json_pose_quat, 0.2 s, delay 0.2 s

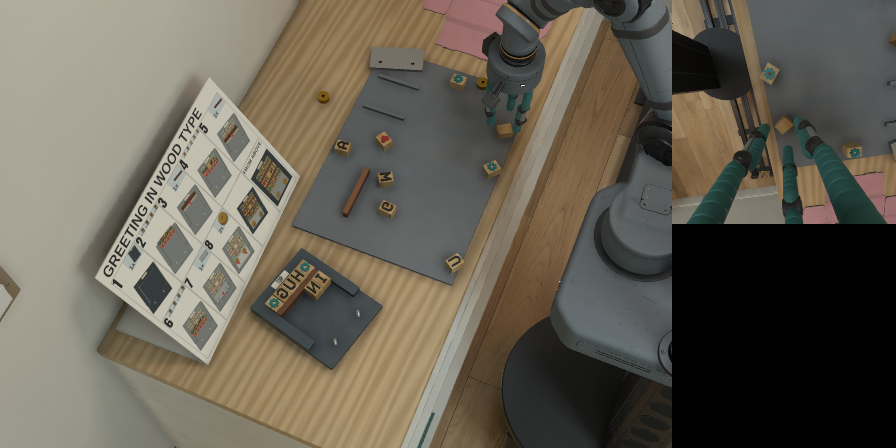R 363 -233 71, 0 1 -100, 84 54 0, 44. Base. Camera 142 825 1644, 24 -40 -88, -91 -41 -6
{"arm": {"position": [0.363, -0.233, 0.071], "rotation": [0.000, -0.479, -0.878, -0.003], "gripper": 0.044}, "base": [0.000, 0.000, 0.000]}

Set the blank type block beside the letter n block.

{"arm": {"position": [0.363, -0.236, 0.070], "rotation": [-0.001, -0.477, -0.879, -0.001]}}
